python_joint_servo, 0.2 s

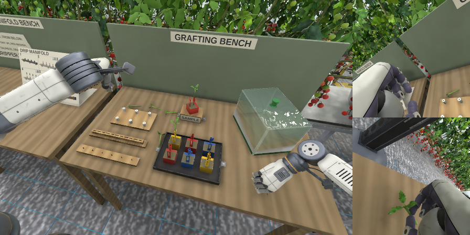R joints 44 49 -62 84 107 -80 -133, 470 -215 34, 23 35 -91, -83 55 0, 0, tips 17 37 106, 19 52 108, 6 43 69, -10 41 61, -22 40 55. L joints 51 68 -39 127 28 -92 68, 548 373 343, 35 18 -92, -81 -43 -39, 6, tips 17 -32 106, 18 -62 107, 6 -44 74, -10 -40 66, -22 -39 59. Torso joints 771. Base. Head 15 45. Camera 129 21 665, 68 18 -71, 26 -97 0
right.servo_j([0.775, 0.860, -1.082, 1.471, 1.864, -1.393, -2.322])
right.gripper.move(0.000)
right.move_thumb(0.017, 0.037, 0.106)
right.move_index(0.019, 0.052, 0.108)
right.move_middle(0.006, 0.043, 0.069)
right.move_ring(-0.010, 0.041, 0.061)
right.move_little(-0.022, 0.040, 0.055)
left.servo_j([0.888, 1.179, -0.677, 2.220, 0.493, -1.601, 1.195])
left.gripper.move(0.006)
left.move_thumb(0.017, -0.032, 0.106)
left.move_index(0.018, -0.062, 0.107)
left.move_middle(0.006, -0.044, 0.074)
left.move_ring(-0.010, -0.040, 0.066)
left.move_little(-0.022, -0.039, 0.059)
torso.move(0.771)
base.move(0.000, 0.000, 0.000)
head.move(0.258, 0.784)

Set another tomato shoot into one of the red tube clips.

right.servo_j([0.791, 0.866, -1.094, 1.481, 1.875, -1.391, -2.312])
right.move_thumb(0.018, 0.038, 0.105)
right.move_index(0.019, 0.052, 0.107)
right.move_little(-0.021, 0.040, 0.055)
left.servo_j([0.887, 1.180, -0.677, 2.220, 0.492, -1.600, 1.196])
left.move_thumb(0.018, -0.031, 0.106)
left.move_little(-0.021, -0.039, 0.059)
